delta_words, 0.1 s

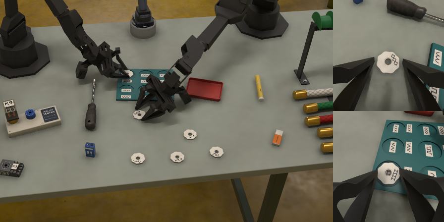R -109 1088 1308, 66 74 14, 21 -1 -98, 39. L -43 1094 1117, -63 74 -26, -39 0 92, 51. Camera 1105, 2 70 72, 100 -3 0

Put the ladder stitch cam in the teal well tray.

R right 0 tipaway 0 close 4 L right 0 open 1
